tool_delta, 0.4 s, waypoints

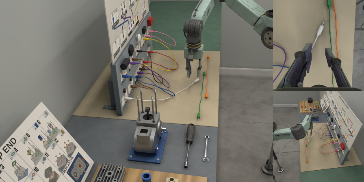R 226 733 1355, 3 100 9, 94 0 -35, 33. Base. Camera 812, -4 52 86, 100 8 0

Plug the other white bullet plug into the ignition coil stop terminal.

R542503547499489502500 B500500500
